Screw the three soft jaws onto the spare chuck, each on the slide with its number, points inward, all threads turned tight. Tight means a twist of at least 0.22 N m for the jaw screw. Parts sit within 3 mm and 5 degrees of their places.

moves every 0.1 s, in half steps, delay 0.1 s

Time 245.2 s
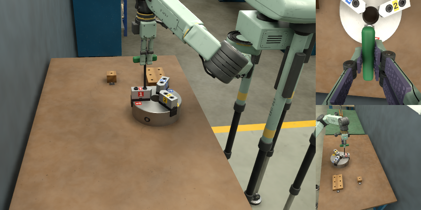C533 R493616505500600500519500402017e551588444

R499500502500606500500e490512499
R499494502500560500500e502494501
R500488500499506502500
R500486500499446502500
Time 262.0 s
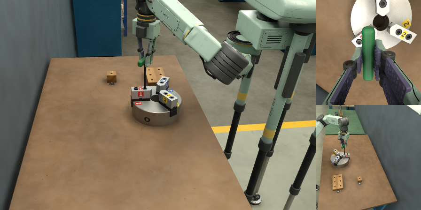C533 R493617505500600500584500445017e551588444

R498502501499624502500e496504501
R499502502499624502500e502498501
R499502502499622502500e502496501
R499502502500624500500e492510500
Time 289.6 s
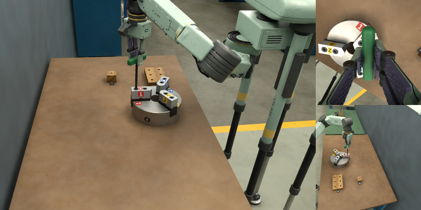C533 R485617504500600500430500572017e547588446

R501502498500624500500e502500499
R499502498500624500500e501502498
R499502498500624500500e502498499
R499502498500624500500e502500499
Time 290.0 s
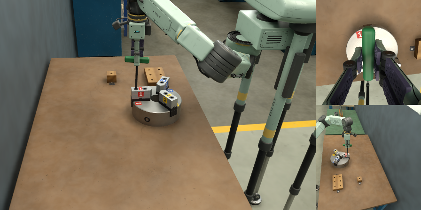C533 R485617504500600500511500599017e547588446

R499502498500626500500e500502500
R496502499500624500500e502498501
R496502499500626500500e502496501
R498502499499624502500e498502499
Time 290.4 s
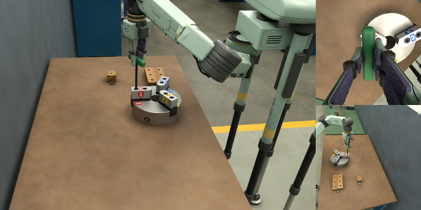C533 R485617503501600500584499554017e547588446

R498502499499624502500e500500500
R496500501500624500500e502496501
R496500501500624500500e496504501
R498500501500624500500e498504499
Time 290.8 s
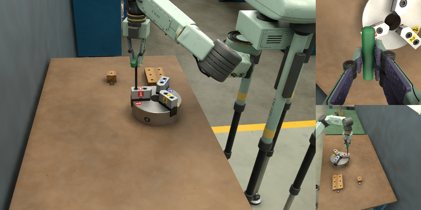C533 R485617503501600500595499469017e547588446

R499500502501626502500e500502500
R499500502502622501500e500500500
R499502504500624500500e500498500
R499502504500624500500e496504501
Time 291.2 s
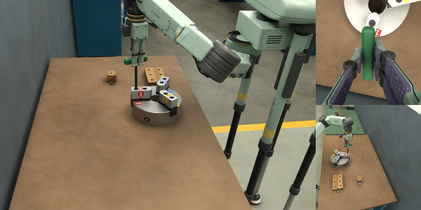C533 R484617504500600500536500407017e546589446

R501502504500626500500e496508499
R499500502502616501500
R499494502502566501500
R500488500502506501500e501492502
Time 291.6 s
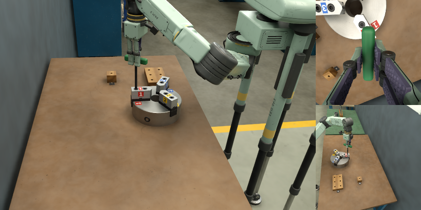C533 R485617504500600500455500411017e544590446

R500486500499446502500
R501492498499406502500
R499500496500386500500
R499500498502382501500e527462506
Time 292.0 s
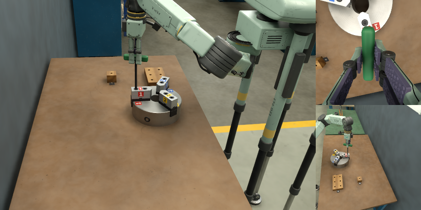C533 R484616504500600499497499400017e547586447

R501498498502380501500e521472506
R502498499502382501500e515482505
R501500496500382500500e506496500
R501500498500380500500e499504498
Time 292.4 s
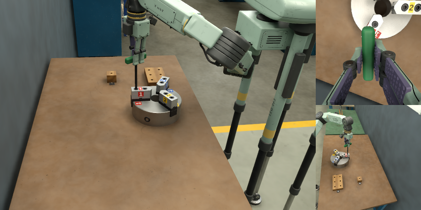C533 R485616504500600500573500432017e552580448

R502500501500384500500e500498500
R502500501500384500500e502498501
R502498499500384500500e500502500
R502500499500382500500e502500499
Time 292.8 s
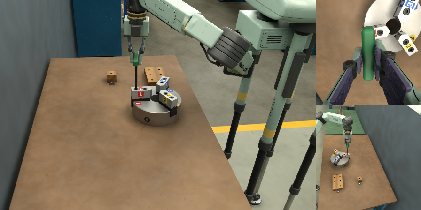C533 R485616503500600500600500510017e552579448

R502500501500384500500e504496501
R501500502500384500500e500500500
R501500502500380500500e498502499
R502498501500380500500e502496501
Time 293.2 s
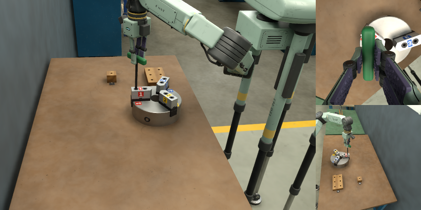C533 R485616504500600500559500581017e552579448

R502500501500384500500e502498501
R501500502500384500500e498502499
R499500502500384500500e499498502
R499498502500384500500e499498502
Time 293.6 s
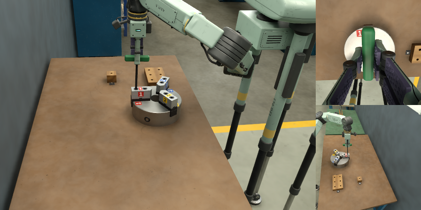C533 R485616504500600500479500598017e552579448

R499498502500382500500e496506499
R499498502500380500500e492508498
R498500501500380500500e498498501
R498500501500386500500e503490505
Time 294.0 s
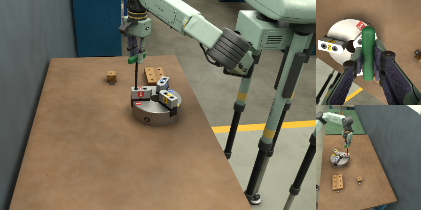C533 R485615504500600500413500549017e552580448

R499500502500410500500e498502501
R500500500500442500500e494508498
R500508500500472500500
R500514500
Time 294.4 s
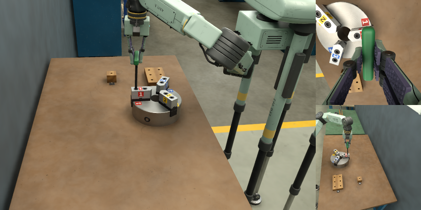C533 R485616504500600500400500495017e551580448

hold
hold
hold
R500502500500544500500
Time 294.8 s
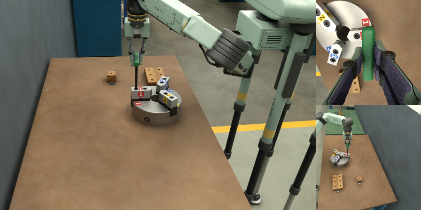C533 R485617504500600500400500494017e551580448

R502502501500590500500
R501502498500610500500
R501502498502612501500e484534491
R501502498502614501500e491520495
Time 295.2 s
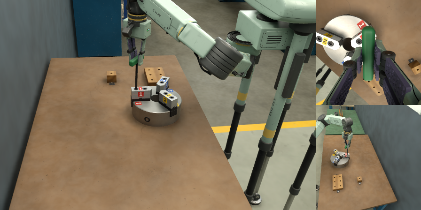C533 R485617504500600500415500552017e548586447

R501502498500614500500e499506498
R501502498500612500500e504496499
R499502498500612500500e502500499
R499502498500612500500e501504498
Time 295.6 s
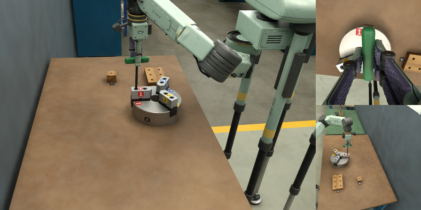C533 R485617504500600500479500598017e547588446

R499502498500614500500e500502500
R499502498500614500500e499506498
R498502499500612500500e500500500
R498502499500612500500e504492501
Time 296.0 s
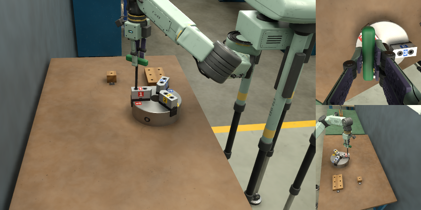C533 R485618503500600500557500582017e547589446

R498502499500612500500e502500499
R498502499500612500500e502500499
R496502499500612500500e498504499
R496502501500614500500e498502499
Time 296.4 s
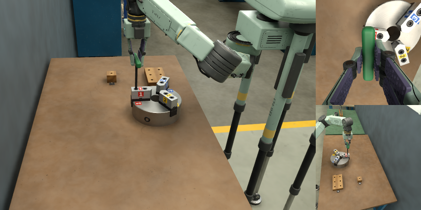C533 R485618503500600500599500516017e547588446

R498502501500614500500e500500500
R498502501502616501500e498504499
R498502501502610501500e502500499
R498502501500586500500e500500500
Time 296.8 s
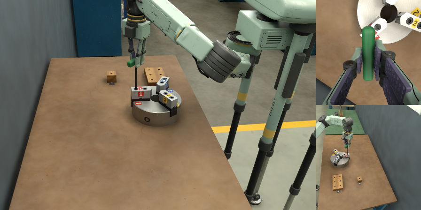C533 R485618503500600500579500439017e546589446

R499500502499556502500
R499500502499540502500
R498500501500536500500e500498500
R498500501500532500500e510484501
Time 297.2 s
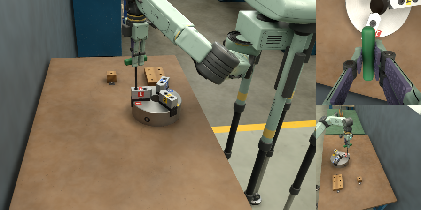C533 R485618504500600500549500413017e546590446

R499500502500528500500
R499500502500518500500
hold
hold
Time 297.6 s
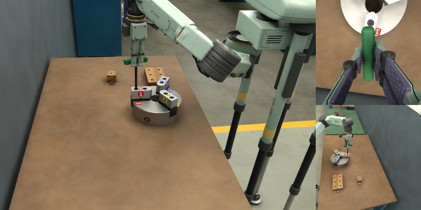C533 R485618504500600500535500406017e546588446

R499488502500496500500
R497476503502486501500
R494460515501482502500
R487452530499478502500
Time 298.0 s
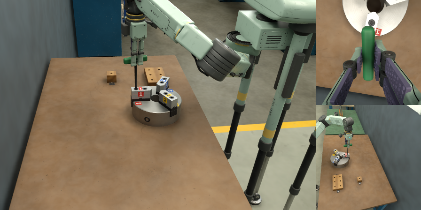C533 R484615504501600500541500409017e546587447

R473476557500466500500e472454544
R457494581500452500500e456456558
R452500598500444500500e431478565
R450500604499440502500e423490569
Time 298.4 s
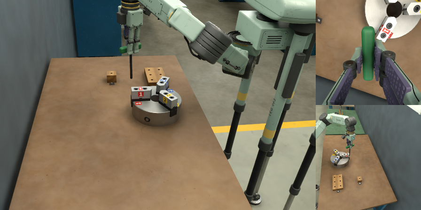C533 R478610517501600500564500423017e540578455

R448502604499440502500e421502575
R448500604501440502500e429500579
R448500606501438502500e427510585
R449502602499440502500e438504590
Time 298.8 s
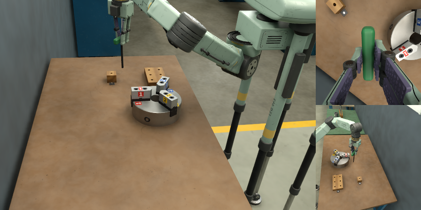C533 R467610539500600500590500456017e524577472

R450506604500440500500
R451512602501440502500
R456536591501446502500
R461564576501454502500
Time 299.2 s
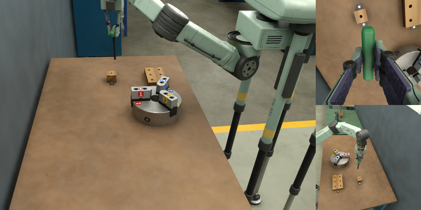C533 R457612560501600500600499498017e513577491

R473588548501470502500
R486594525501486502500
R496576505500496500500
R501552498
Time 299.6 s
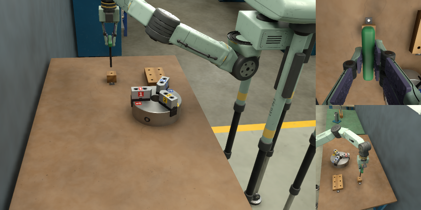C533 R452629569500600500599500515017e507583499

R500528500
R500510500
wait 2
R500502500
R500506500
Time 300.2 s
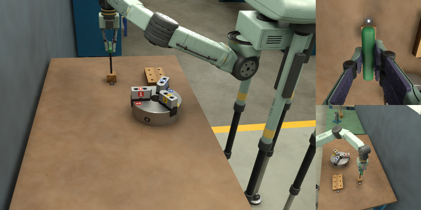C533 R452634569500600500599500516017e506586497

R500510500
R501512498
R501512498
R500512500
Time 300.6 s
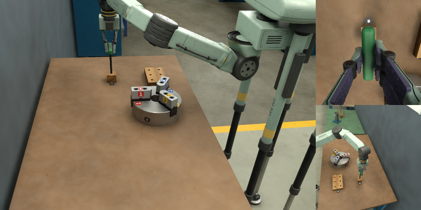C533 R452636569500600500599500516017e506587497

R502512501
R502512501
R500510500
R500510500
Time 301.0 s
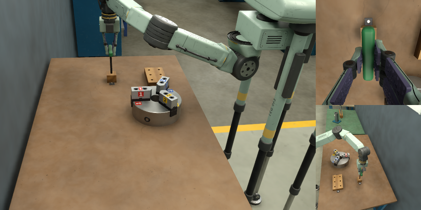C533 R452639569500600500599500516017e505588496

R500512500
R500512500
R500512500
R500510500
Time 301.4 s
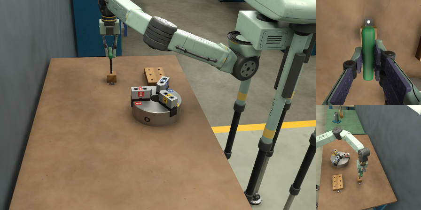C533 R452641569500600500599500516017e505589496

R500510500
R500510500
R500512500
R500512500
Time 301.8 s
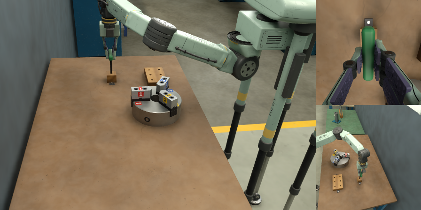C533 R452643569500600500599500516017e505590496

R500500500
hold
hold
hold
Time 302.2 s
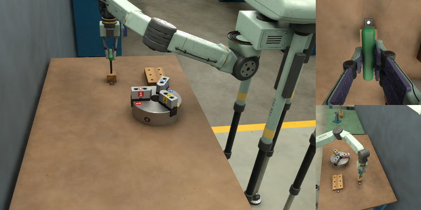C533 R452643569500600500599500516017e505590496

hold
hold
R500500500500500500519
hold
